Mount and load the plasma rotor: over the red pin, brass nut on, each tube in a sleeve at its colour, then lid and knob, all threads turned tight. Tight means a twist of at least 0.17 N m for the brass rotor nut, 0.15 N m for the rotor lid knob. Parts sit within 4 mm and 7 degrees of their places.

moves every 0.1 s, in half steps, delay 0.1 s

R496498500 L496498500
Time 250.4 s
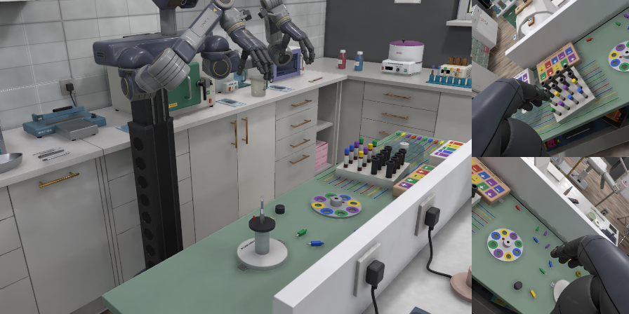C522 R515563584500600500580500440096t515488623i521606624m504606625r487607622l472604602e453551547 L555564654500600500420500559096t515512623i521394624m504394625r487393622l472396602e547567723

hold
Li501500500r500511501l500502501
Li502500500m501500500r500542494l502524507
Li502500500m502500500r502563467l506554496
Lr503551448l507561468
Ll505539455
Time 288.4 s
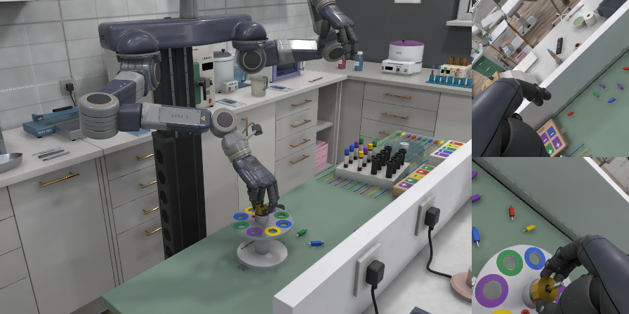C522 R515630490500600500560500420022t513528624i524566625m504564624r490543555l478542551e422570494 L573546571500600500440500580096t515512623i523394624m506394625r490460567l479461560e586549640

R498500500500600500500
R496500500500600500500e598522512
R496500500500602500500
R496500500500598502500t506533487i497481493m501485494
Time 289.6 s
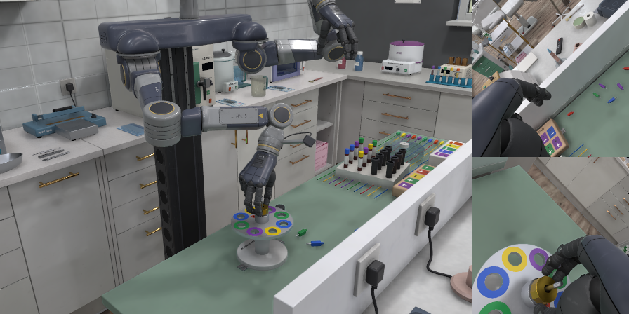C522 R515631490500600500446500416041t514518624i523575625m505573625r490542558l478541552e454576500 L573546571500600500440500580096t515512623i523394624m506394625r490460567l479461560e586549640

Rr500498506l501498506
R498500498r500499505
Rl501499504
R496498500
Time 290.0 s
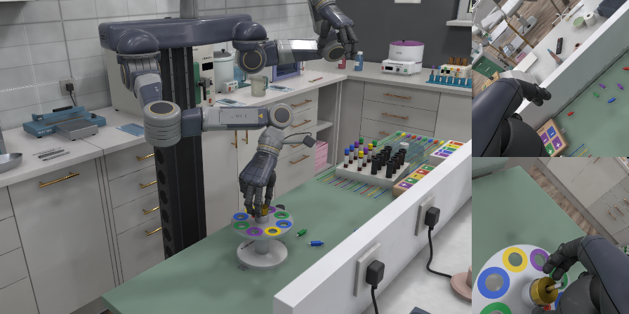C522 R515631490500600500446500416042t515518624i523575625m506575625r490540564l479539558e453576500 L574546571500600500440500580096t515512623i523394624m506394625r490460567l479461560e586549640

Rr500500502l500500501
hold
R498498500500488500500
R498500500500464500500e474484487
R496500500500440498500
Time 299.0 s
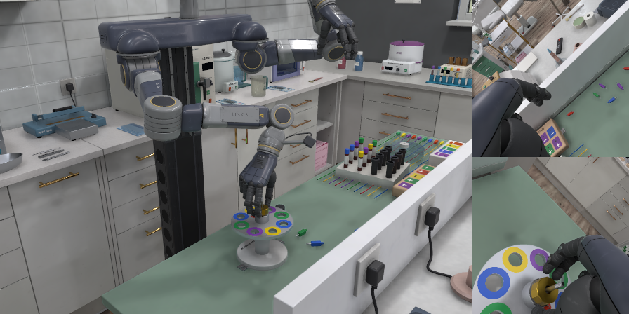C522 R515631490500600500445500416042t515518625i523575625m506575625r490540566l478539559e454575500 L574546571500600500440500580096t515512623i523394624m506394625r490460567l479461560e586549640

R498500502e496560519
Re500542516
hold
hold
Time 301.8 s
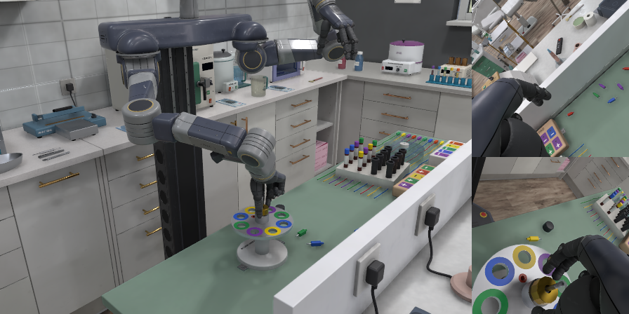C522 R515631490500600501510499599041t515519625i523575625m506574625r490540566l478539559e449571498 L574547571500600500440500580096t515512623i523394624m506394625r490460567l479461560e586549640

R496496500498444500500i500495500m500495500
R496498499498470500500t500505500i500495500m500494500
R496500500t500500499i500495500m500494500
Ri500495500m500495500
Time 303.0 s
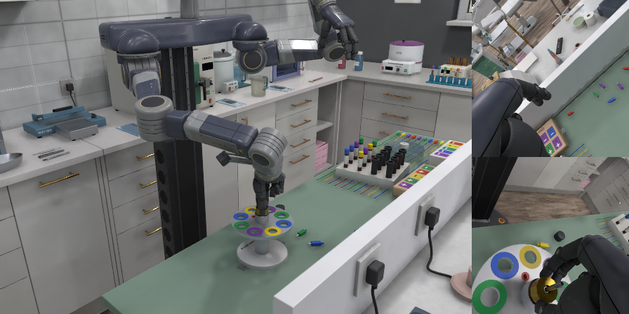C522 R515631490499600499526501596023t514526624i526564625m507564625r491540562l479539556e444572496 L574547571500600500440500580096t515512623i523394624m506394625r490460567l479461560e586549641

R494500501500602498500i495479492r500500497l500500498
R494500501500602498500l500500498e391516499
R494500501500602500500r499500497
R496500500500596500500e424484503
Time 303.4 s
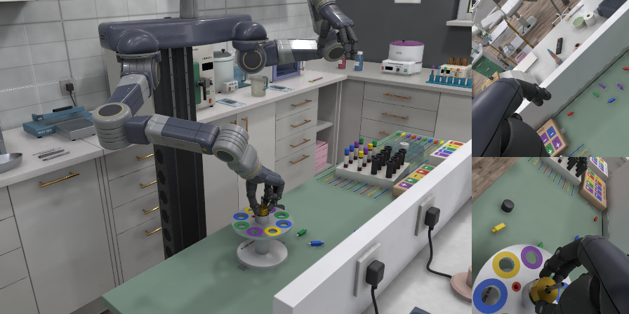C522 R515631490499600500586501550022t514527624i524565625m505564625r491540559l479539553e421575496 L573546571500600500440500580096t515512623i523394624m506394625r490460567l479461560e586549641

R496500500500584498500t507539482i496478491r500501498l500501499
R494500501500574498500
R494500501500570500500e482470498
R496502502498568502500i497477491r499501499l500501499
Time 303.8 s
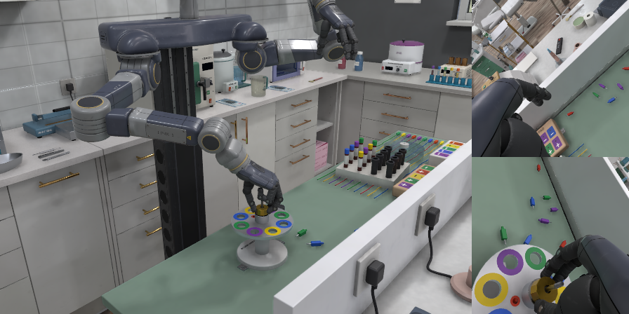C522 R515631490500600500600500493022t516527624i523565625m504563625r491541557l479540552e412569496 L574546571500600500440500580096t515512623i523394624m506394625r490460567l479461560e586549640

R496502502498566502500
R494502503500568500500
R496502502500574500500t504539482m501481491r500502499l500501499
R496500502498580500500
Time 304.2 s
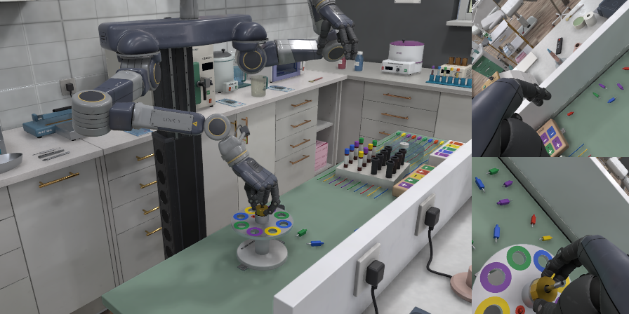C522 R515631490500600500582500443022t517527624i522566625m505563625r490542556l478541551e415568495 L574546571500600500440500580096t515512623i523394624m506394625r490460567l479461560e586549640

R496500502498590500500
R498500502500598500500e587524499
R498500502500600502500
R498500502500600502500t502539482e604524513
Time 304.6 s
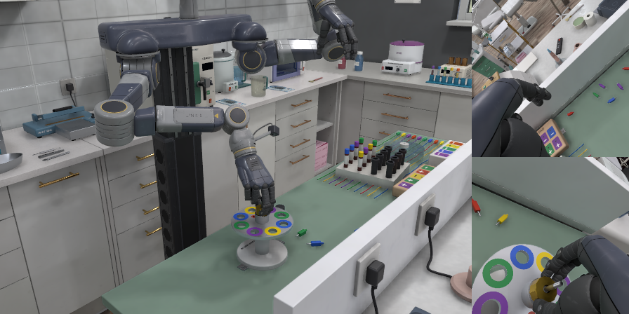C522 R515631490500600500525500403023t517527624i522565625m506563625r490543556l478542550e432574495 L573546571500600500440500580096t515512623i523394624m506394625r490460567l479461560e586549640

R498500502498602500500
R498500502498598500500t501531489i499482494m500485494e594522527
R498500502500578502500t501511497i500494498m500495498e571506521
R498500500500552502500t501499500i500501500m500501500e548488512
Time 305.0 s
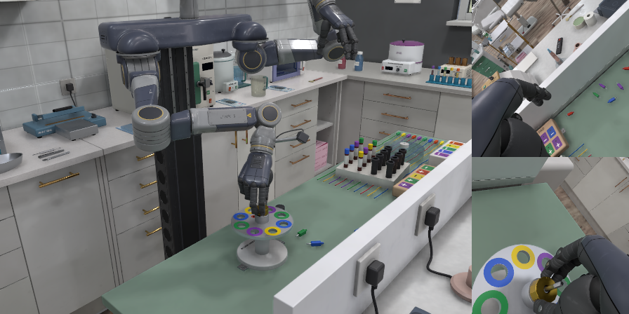C522 R515631490500600500457500410024t516526624i523565625m506564626r490543556l478542550e450578500 L574546571500600500440500580096t515512623i523394624m506394625r490460567l479461560e586549640

R498500500500528500500t501498500i499502500m500502500
Rt501498500i499503500m500503500
Rt501497500i499504500m500504500
Rt501493500i500510500m500511500r500498504l500498504
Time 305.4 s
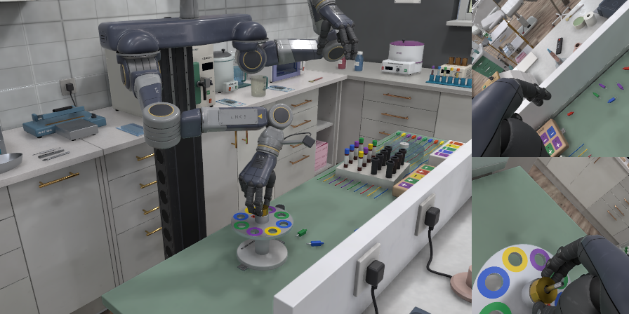C522 R515631490500600500446500416030t516523624i522569625m506567626r490543556l478542550e453577500 L573546571500600500440500580096t515512623i523394624m506394625r490460567l479461560e586549640

Rt500494500i501507500m500509500r500499504l500499503
Rt499497500i501504500m500505500r500498507l501498506
Ri501500500r500500504l501499503
R496498500t499501500r500500504l500500502
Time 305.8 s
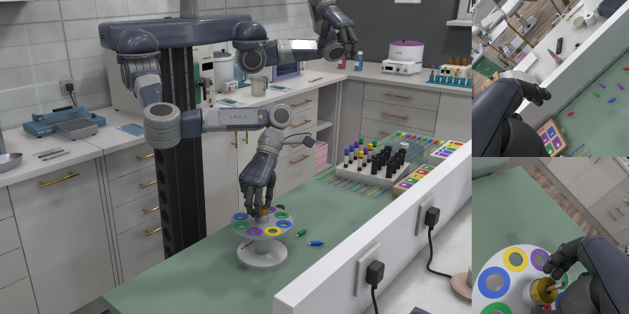C522 R515631490500600500446500416043t516517624i523576625m506575626r490541562l479539556e453577500 L574546571500600500440500580096t515512623i523394624m506394625r490460567l479461560e586549641

Rr500500502l500500502
Rr500500502
hold
Rr500499501l501500502
R498498500500486500500r500499501
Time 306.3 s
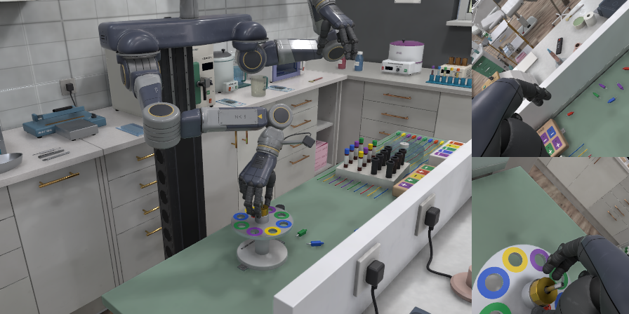C522 R515631490500600500446500416042t515518624i523575625m506575626r490541565l478539558e453577500 L574546571500600500440500580096t515512623i523394624m506394625r490460567l479461560e586549640

R496498500500462500500r500499501e474486487
R496498500500436500500
R496500500500414500500e429478477
R496500500500404500500
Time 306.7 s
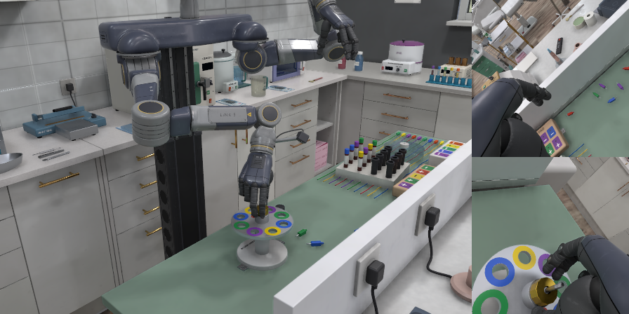C522 R515631490500600500489500401042t515518624i523575625m506575626r490540566l479539560e442573496 L574546571500600500440500580096t515512623i523394624m506394625r490460567l479461560e586549641

R496498500502402500500e407474483
R498500502502400500500
R498500500500400498500e407474497
R498498500500408498500
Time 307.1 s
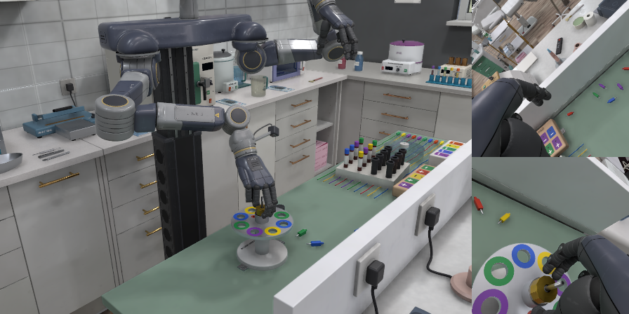C522 R515631490499600500562500421042t515518624i523575625m506575626r490540566l479539560e422568494 L573546571500600500440500580096t515512623i523394624m506394625r490460567l479461560e586549640

R498498502502418500500e452460502
R498498500502426500500e468452500
R498498498502432498500
R500496498502438498500
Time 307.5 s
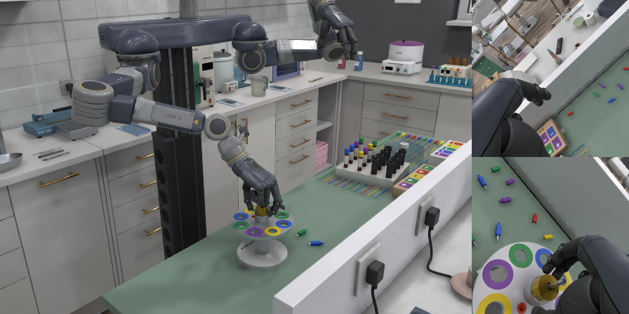C522 R514631491499600500595501469042t515518624i523575625m506575626r490540566l479539560e414560494 L573547571500600500440500580096t515512623i523394624m506394625r490460567l479461560e586550640

R502496498500440500500
R498500500500438500500
R498498502500432498500e511570507
R498498502500428498500
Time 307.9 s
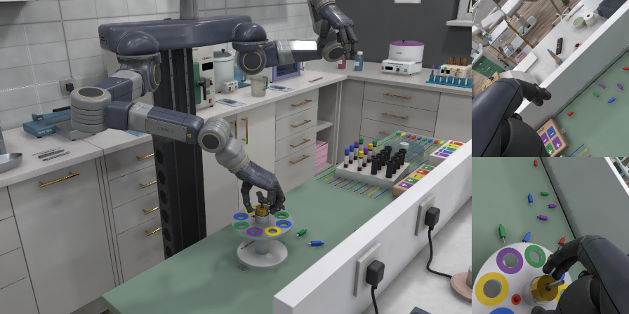C522 R515631490500600500599500516042t515518624i523575625m506575626r490540566l479539560e414569495 L573546571500600500440500580096t515512623i523394624m506394625r490460567l479461560e586549640

R499500504500420500500
R498500502500408500500
R500500502500400500500e598500496
R500498502498400500500
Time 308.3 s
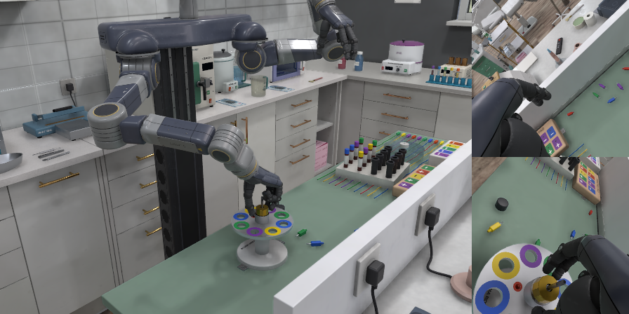C522 R514631490500600500567500575042t515518624i523575625m506575626r490540566l479539560e429574495 L573546571500600500440500580096t515512623i523394624m506394625r490460567l479461560e586549640

R500496500498400500500
R496498502500400500500i500499500m500499500e623476519
R496498502500414500500t500504500i500495500m500495500
R496498500498438500500m500495500
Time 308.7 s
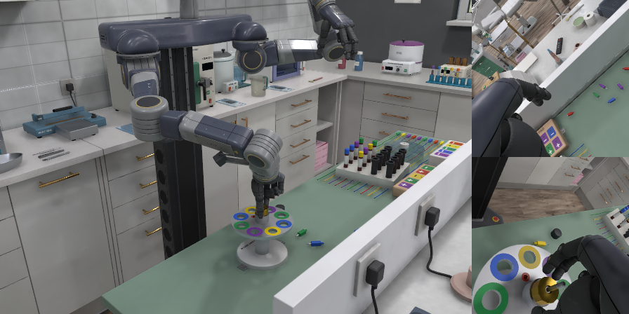C522 R515631490501600501500499600040t515519624i523574625m506574626r490540566l479539560e452570498 L574546571500600500440500580096t515512623i523394624m506394625r490460567l479461560e586549640

R496498500498462502500t500504500i500495500m500494500
Rt500504500i500495500m500494500
R496500500498498500500i500495500m500494500
Rt500504500i500495500m500494500
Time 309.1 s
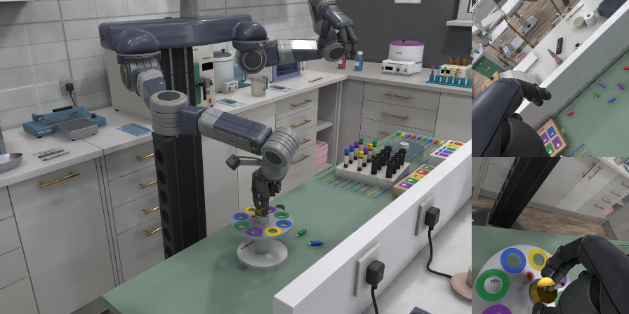C522 R515631490500600500484500599029t515523624i523567626m506567626r490540566l479539560e458569501 L574546571500600500440500580096t515512623i523394624m506394625r490460567l479461560e586549640

Rt500499500i500494500m500499499
R496500500500516500500t500509498i500495498m500495497
R496500499500542500500t502526492i498488496m500487494r500500498l500500498
R496500499500568500500t505540483i497482492m499480491r500500497e427510477
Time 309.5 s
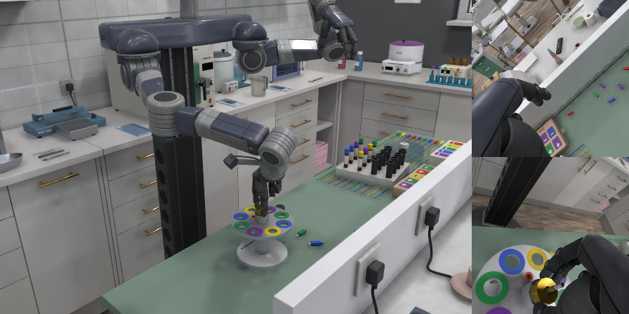C522 R515631490500600500499500600025t515525624i524565625m506565625r490540565l479539559e453570499 L574547571500600500440500580096t515512623i523394624m506394625r490460567l479461560e586549640

R496500499500590500500t505537485i497482494m499481492l501500497
R496500500500600498500t505539482i497480492m499479490r500500497
R496500500498602498500r500500497l501500498e384516492
R496500500500602500500t505538483l500500498
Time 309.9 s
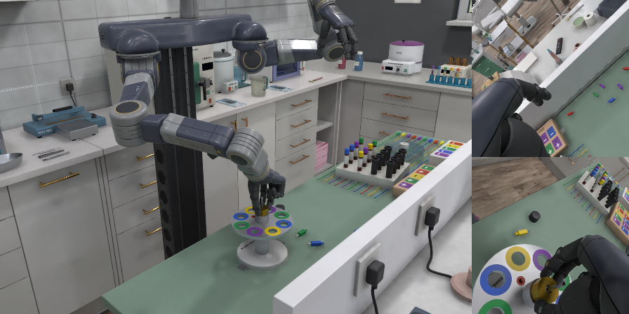C522 R515631490500600499565501576023t515527624i523565625m505565625r490540562l479539556e429574495 L573546571500600500440500580096t515512623i523394624m506394625r490460567l479461560e586549641

R496500499500600500500r500500497l500500498e410492503
R498500500500590498500e430466501
R498500500498576498500i497479492r500501497l500501498e459432495
R498500498498564500500e491398491
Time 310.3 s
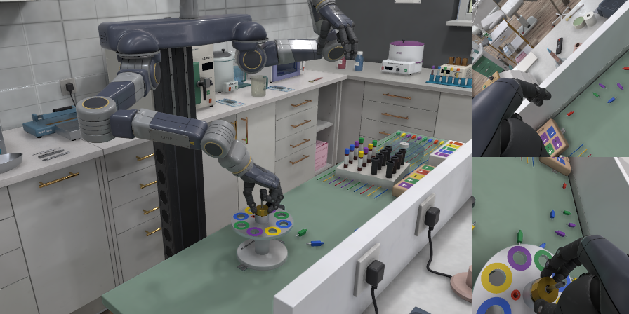C522 R515631490500600500598500518023t516527624i523565625m504565625r490540559l479540554e415566495 L573546571500600500440500580096t515512623i523394624m506394625r490460567l479461560e586549640

R496500499500560500500e513390494
R496500499500556500500m501481491r499501499l500501498
R496500500500552500500e529438503
R494500501500550500500
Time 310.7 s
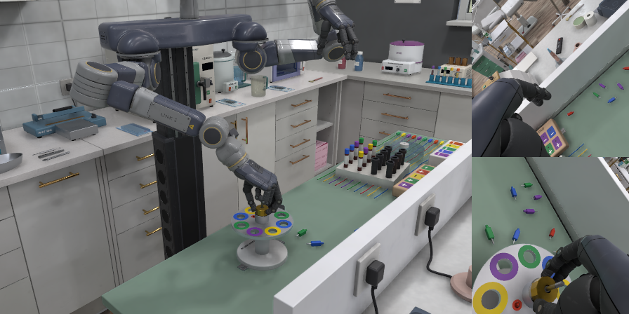C522 R515631490500600500597500476023t517527624i523566625m506564625r490541557l478541552e418546495 L574547571500600500440500580096t515512623i523394624m506394625r490460567l479461560e586549640

R494500503500552500500t502538482r500501499
R496500502500562500500
R496500500500570500500
R496500500500566500500
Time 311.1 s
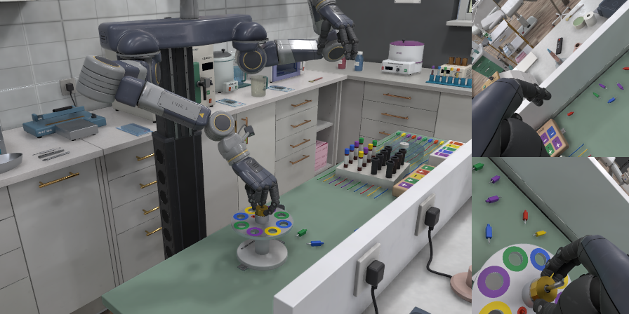C522 R515631490500600500576500435023t517527624i523566625m506564625r490542556l478541551e423548494 L573546571500600500440500580096t515512623i523394624m506394625r490460567l479461560e586549640

R498500500500558500500
R498500500500552500500e544514499
R496500500500552500500
R496500500500552500500
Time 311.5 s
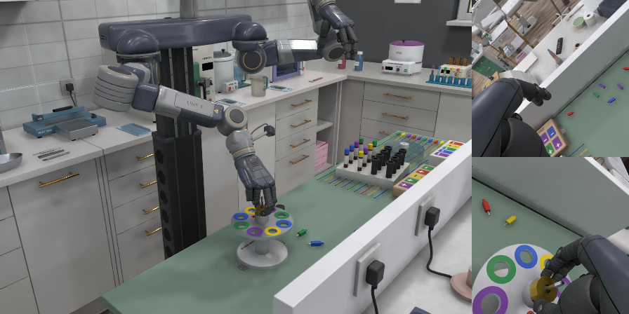C522 R515631490500600500543499410023t517527624i523566625m506564625r490542556l478541551e432553493 L573546571500600500440500580096t515512623i523394624m506394625r490460567l479461560e586549640

R498500500500550500500t501538483r500501499e549514504
R498500500500550500500
R496500500500550500500
R496500499500550500500e545514509
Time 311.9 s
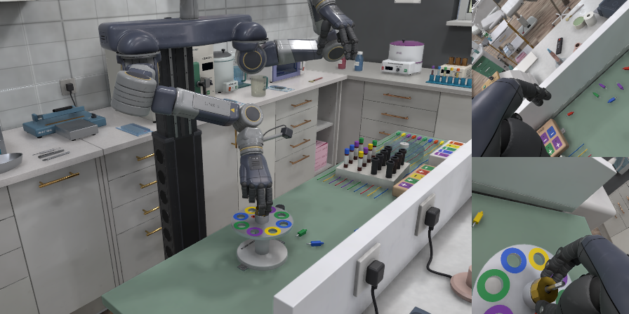C522 R515631490500600499505499400023t512527623i523565625m506565625r490543556l478541551e442556494 L574547571500600500440500580096t515512623i523394624m506394625r490460567l479461560e586549640

R494500499500550500500
R494500501500538500500t508538483
R494500501500524502500
R492498501502518502500
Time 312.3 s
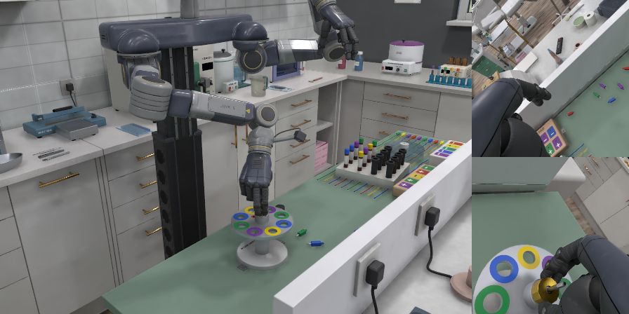C522 R515631490500600499477499403023t510527623i523564625m507565625r490543556l478541551e449559496 L574547571500600500440500580096t515512623i523394624m506394625r490460567l479461560e586549640

R496498500500496498500
Rt510538482m498479490
R496498500500496500500
hold
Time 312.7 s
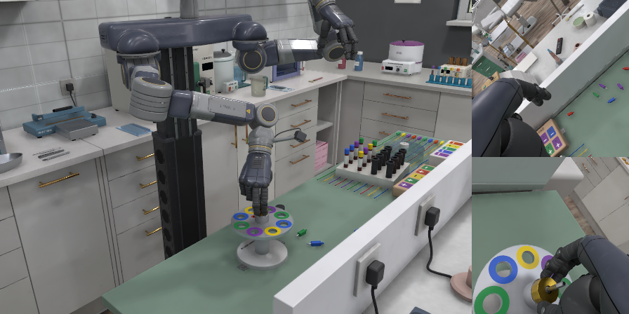C522 R515631490501600499479499402023t511527623i523564625m505565625r490543556l478541551e449559496 L573546571500600500440500580096t515512623i523394624m506394625r490460567l479461560e586549640

Rt511539482i498480492
R494498501500504500500
R494498501500522500500
R496498500500538500500
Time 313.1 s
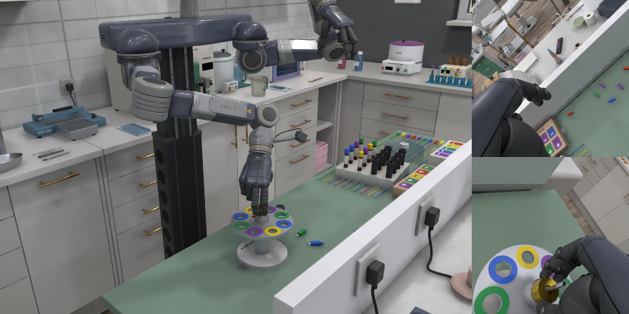C522 R515631490500600499472499404023t512527623i525564625m505565625r490543556l478541551e450560497 L574546571500600500440500580096t515512623i523394624m506394625r490460567l479461560e586549641

R496500500500528500500e521506507
hold
R492498503t514539482i496482493
hold
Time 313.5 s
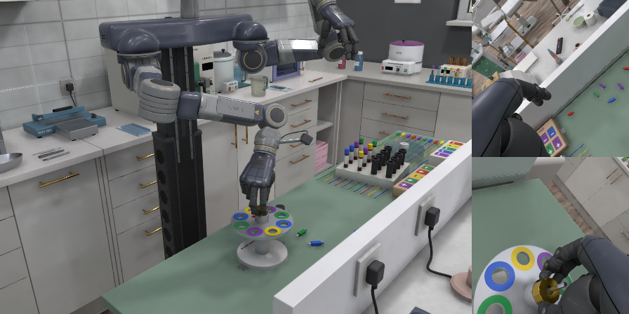C522 R516631490500600499461499408022t510527623i524563625m505566625r490543556l478541551e453560497 L574547571500600500440500580096t515512623i523394624m506394625r490460567l479461560e586549641

R492498503500506500500
R492498503500522500500
R492498503502534500500t515539482
R492498503502526500500
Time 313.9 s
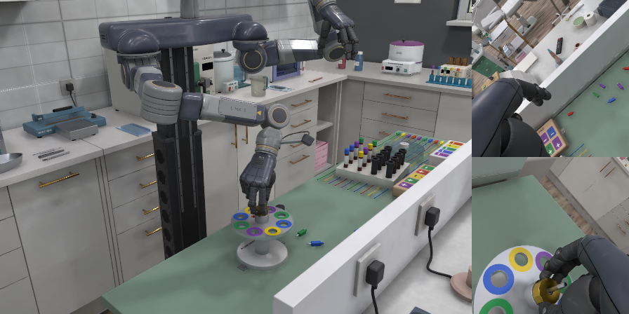C522 R516631490500600499450499414022t508527623i524562625m505566625r490543556l478541551e455562498 L574547571500600500440500580096t515512623i523394624m506394625r490460567l479461560e586549641

Rt519539482m500477490
hold
Rt521540481m499477489
Rt516531489i497487495m498482492
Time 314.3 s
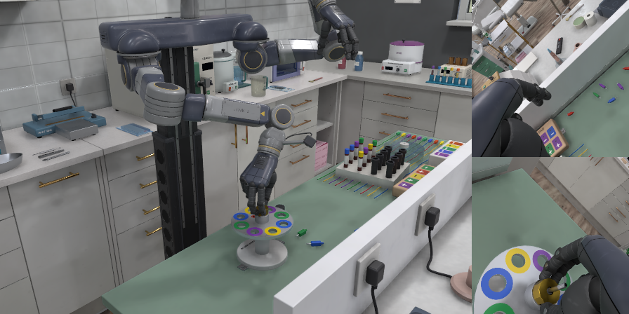C522 R516631490501600499447499415022t507527623i524562624m506566625r490543556l478541551e456563499 L574547571500600500440500580096t515512623i523394624m506394625r490460567l479461560e586549641

Rt506511498i499496499m500494498
Rt500499500i500501500m501500500
Rt500498500i500502500m501502500
R493498505t501497500i499503500m500503500
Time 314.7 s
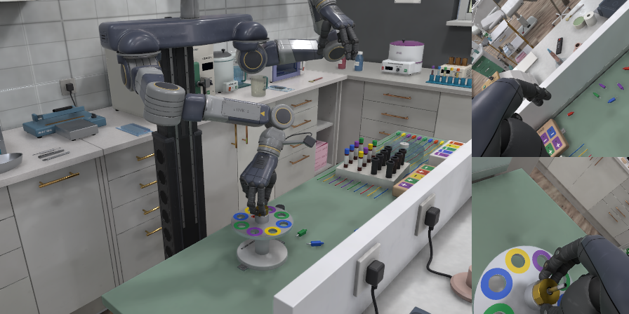C522 R516631490500600499446499416026t506525623i525563625m507568626r490543556l478541551e456562499 L574547571500600500440500580096t515512623i523394624m506394625r490460567l479461560e586549641

Rt501497500i499504500m500504500
R494498503t504490500i500513500m500511499r500500503l500500503
Rt506492501i500515500m500507500r500499504l500499503
Rt506495501i499512500r500498507l501498506
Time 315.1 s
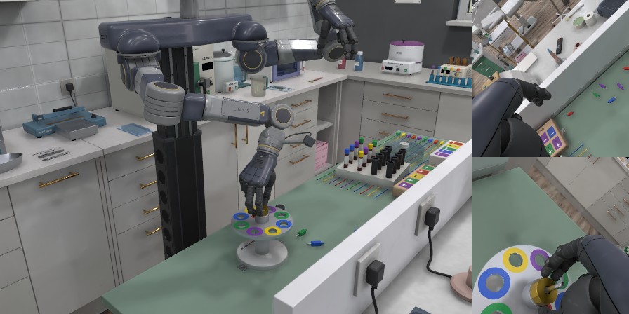C522 R515631490500600499445499416044t510517623i525575625m507577625r490542558l478541553e456563499 L573546571500600500440500580096t515512623i523394624m506394625r490460567l479461560e586549641

R498496500t504499501i499503500r500499504l500499504 L500502500t500497501i500506501m500503500
R498472500i499498501r500501504l500500503 L513524508500502500500t500489501i500515501m500512500e496514533
R494444501t502501500i500497500r500500502l500500502e494464497 L527550519500506500500t500488501i501514501m500512500e488528570
R468436498500492500500r500500502e468436488 L538570528500510500500t500488500i501511500m500512500e479540591
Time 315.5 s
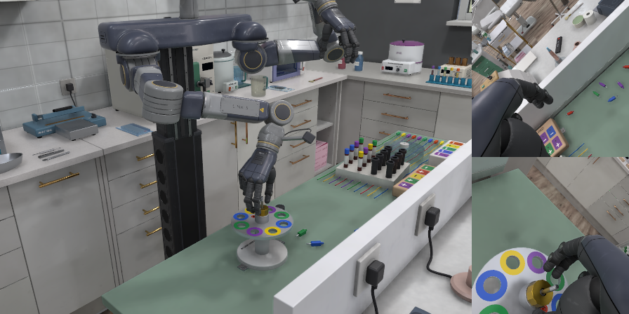C522 R515625490500600499446500416047t514516624i524578626m507577626r490542564l478540558e455559498 L577552573500600500442499582082t515503625i523408626m506404625r490460567l479461560e585552648

R437444492502482500500e431434480 L546582533500510500500t500489500i500511500m500512500e473554588
R411462485502478500500r500499501l500500501e403454480 L547588535498510498500t500487500i500511500m500512500e468572568
R399478480500476500500r500499501e385466484 L546588531498512498500t500486500i500511500m500512500
R395486479500474500500r500499501e380472495 L548588528500512500500t500488500i500510500m500512500
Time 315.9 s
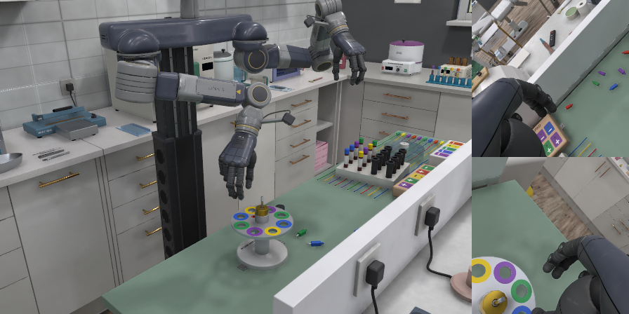C522 R500616488501600500457500410045t515517624i524577625m507577626r490541565l478540559e441549495 L587569579500600500448500586057t515490624i524419626m506416625r490460567l479461560e580563662

R397486480500474502500e376474505 L550588530500510500500t500491500i500505500m500505500
R399486482500474502500r500500501 L552588532500510498500t500498500i500503500m500505500
R397486484500474500500l501499501e363494533 L551588534500510498500t500498500i500501500e459578511
R397484482500474500500e359504548 L550588532500510498500t500494499i500505499m500505499r500500499l500500499
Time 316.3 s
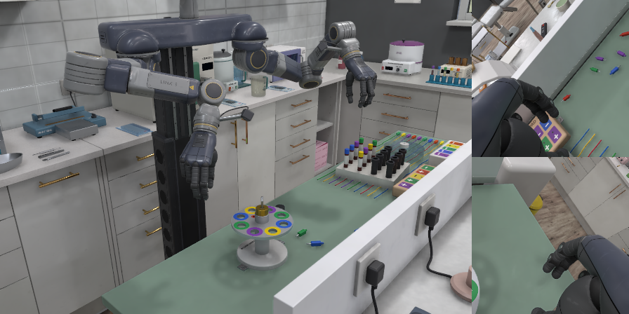C522 R475613483500600500479500402045t515517624i524577625m507577626r490540566l478539559e405543498 L600592587499600500457500590040t515481624i524427626m506426625r490460567l479461560e569586670

R397484480500474500500 L550588530500510498500t500499500i500501500m500501500
R395486481500474500500 L550588532500510498500t500499500
R395486483500474500500e379488601 L550588532500512500500t500502500
R397486482500474500500e395486614 L550588532502512500500t500501500
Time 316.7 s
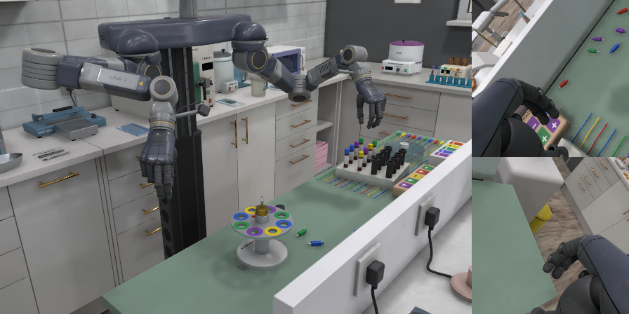C522 R452610479500600500500500400045t515517624i524577625m507577626r490540566l479539560e375542517 L612612593499600499464500593036t515479624i524428626m506427625r490460566l479461559e561597671

R399486482500474500500e412490620 L550590532502510498500
R407486485500476500500e437494609 L544584527500508498500
R420488486500480500500 L533574520500508498500
R436492488500484500500 L518560512
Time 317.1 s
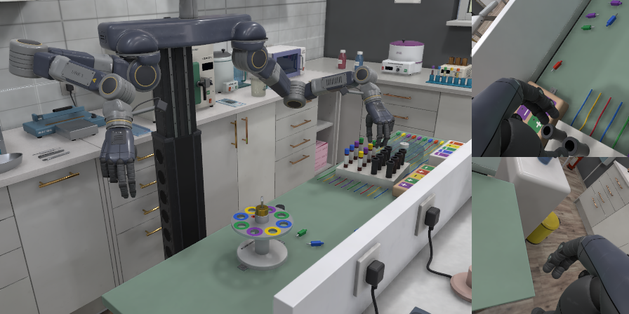C522 R432607475500600500518500402045t515517624i524577625m507577626r490540566l479539560e360540541 L621631599499600500471500596037t515479624i524428626m506427625r490460566l479461559e558602669

R455494493500488500500e481516545 L507544505
R475496497e491516521 L500522502
L498506500
hold
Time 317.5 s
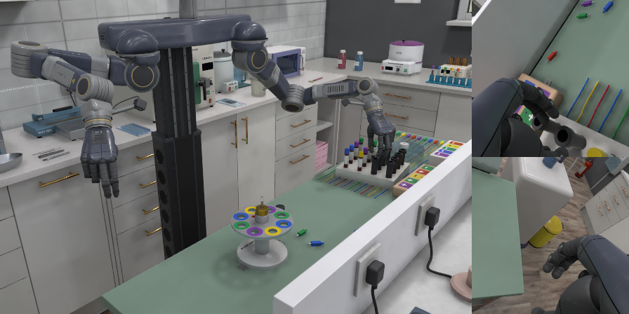C522 R426606474501600500523500403045t515517624i524577625m507577626r490540566l479539560e357542547 L622638600500600500472500596037t515479624i524428626m506427625r490460566l479461559e557605668

hold
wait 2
R498500502 L498496502
L497496504
hold
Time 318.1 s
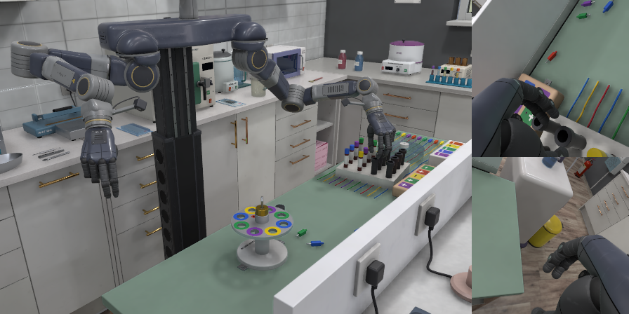C522 R426606474500600500523500403045t515517624i524577625m507577626r490540566l479539560e357542547 L622637600500600500471500596037t515479624i524428626m506427625r490460566l479461559e557605668

R500500504
hold
R498500502
L500506500
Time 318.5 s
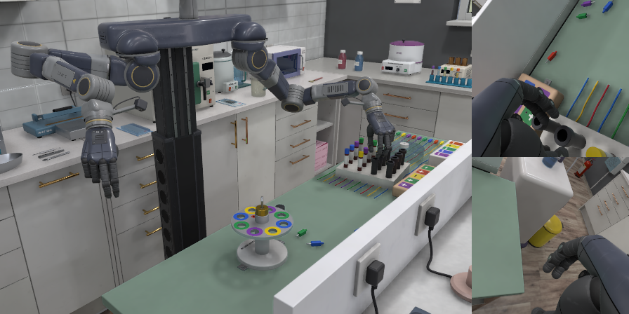C522 R426606474500600500523500403045t515517624i524577625m507577626r490540566l479539560e357542547 L622637600500600500471500596037t515479624i524428626m506427625r490460566l479461559e557605668

L500518500
L498528500t500495500i500506500m500505500
L498526502e494504499
L500518502i500506500m500505500
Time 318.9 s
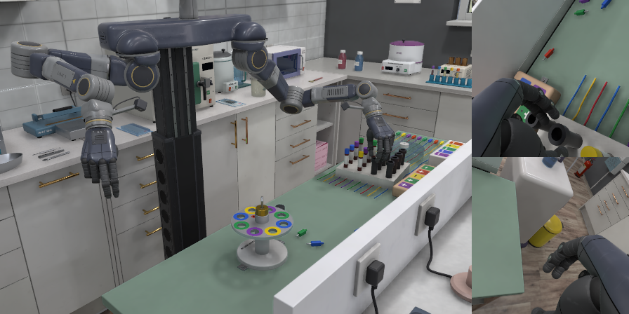C522 R426606474500600500523500403045t515517624i524577625m507577626r490540566l479539560e357542547 L622643600500600500472500596029t515476624i524432626m506431625r490460566l479461559e555606667

Lt500496500i500506500m501505500
Li500506500m501505500
L498498502t500496500i500506500m500505500
Lt500501500i500501499m500505500
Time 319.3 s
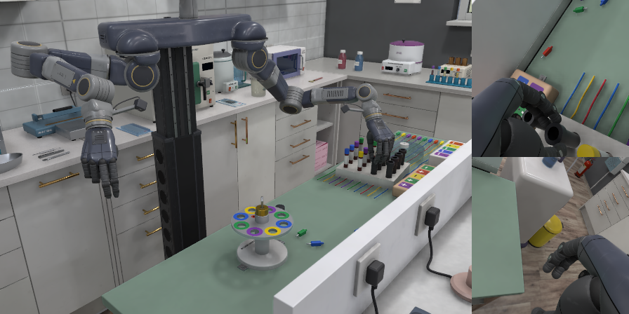C522 R426606474500600500523500403045t515517624i524577625m507577626r490540566l479539560e357542547 L622644600500600500472500596023t515474625i524437626m507436626r490460566l479461559e555606667

L498486502t500499500i499502499m500501500
L498458502t501494499i499505499m500502499
L489440489t501488497i499507498m500503498r500500497l500499498
L467444464i499506499l501500497
